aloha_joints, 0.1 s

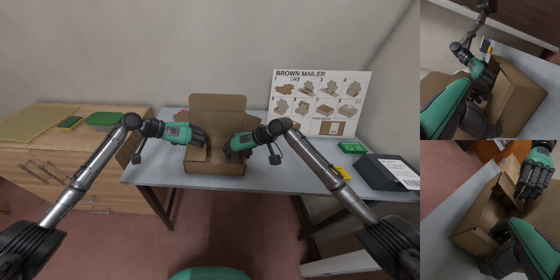R joints 40 33 -31 100 64 -76 -52, 526 -113 19, 22 -4 -97, 14 99 -1, 46, tips 15 16 124, 21 76 124, 4 78 125, -13 79 122, -28 80 109. L joints 39 32 -26 101 82 -68 -82, 537 66 84, 49 -31 -82, 25 94 -21, 55, tips 15 -12 124, 20 -81 126, 4 -82 125, -13 -83 122, -28 -84 109. Torso joints 214. Base. Head 0 34. Camera 155 -1 468, 73 0 -69, 0 -100 0
[0.675, 0.556, -0.449, 1.770, 1.431, -1.194, -1.432, 0.57, 0.015, -0.012, 0.124, 0.020, -0.081, 0.126, 0.004, -0.082, 0.125, -0.013, -0.083, 0.122, -0.028, -0.084, 0.109, 0.702, 0.571, -0.539, 1.744, 1.120, -1.329, -0.907, 0.48, 0.015, 0.016, 0.124, 0.021, 0.076, 0.124, 0.004, 0.078, 0.125, -0.013, 0.079, 0.122, -0.028, 0.080, 0.109, 0.214, 0.000, 0.000, 0.000, -0.002, 0.601]

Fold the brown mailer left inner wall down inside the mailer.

[0.642, 0.562, -0.485, 1.808, 1.310, -1.114, -1.434, 0.51, 0.015, -0.018, 0.124, 0.021, -0.077, 0.125, 0.004, -0.081, 0.125, -0.013, -0.079, 0.122, -0.028, -0.081, 0.109, 0.701, 0.565, -0.558, 1.722, 1.098, -1.326, -0.914, 0.53, 0.015, 0.016, 0.124, 0.023, 0.085, 0.126, 0.004, 0.078, 0.125, -0.013, 0.078, 0.122, -0.028, 0.080, 0.109, 0.214, 0.000, 0.000, 0.000, -0.002, 0.601]
